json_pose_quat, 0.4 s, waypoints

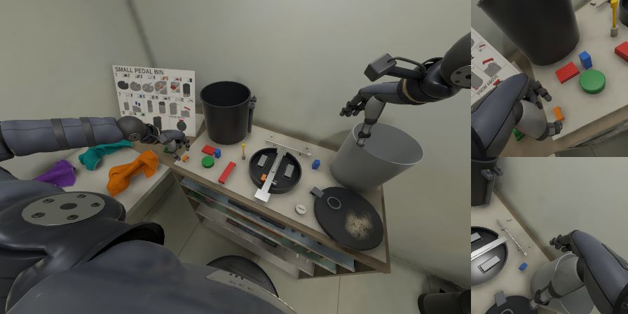R 536 -114 282, 0 0 -100, 96 30 0, 96, tips 15 -12 123, 21 106 124, 4 106 125, -13 107 122, -28 104 102. L 415 402 56, -1 -14 -99, -100 6 0, 26, tips 15 -19 125, 15 -75 125, 6 -44 74, -10 -40 66, -21 -39 59. Base. Camera 119 31 546, 58 26 -77, 41 -91 0
{"right": {"position": [0.536, -0.114, 0.282], "rotation": [0.000, -0.594, -0.805, -0.001], "gripper": 0.096, "thumb": [0.015, -0.012, 0.123], "index": [0.021, 0.106, 0.124], "middle": [0.004, 0.106, 0.125], "ring": [-0.013, 0.107, 0.122], "little": [-0.028, 0.104, 0.102]}, "left": {"position": [0.415, 0.402, 0.056], "rotation": [0.051, 0.686, -0.725, 0.046], "gripper": 0.026, "thumb": [0.015, -0.019, 0.125], "index": [0.015, -0.075, 0.125], "middle": [0.006, -0.044, 0.074], "ring": [-0.010, -0.040, 0.066], "little": [-0.021, -0.039, 0.059]}, "base": [0.000, 0.000, 0.000]}

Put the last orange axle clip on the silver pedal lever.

{"right": {"rotation": [0.000, -0.596, -0.803, -0.002]}, "left": {"position": [0.415, 0.402, 0.028], "thumb": [0.015, -0.018, 0.125], "index": [0.015, -0.075, 0.126]}, "base": [0.000, 0.000, 0.001]}
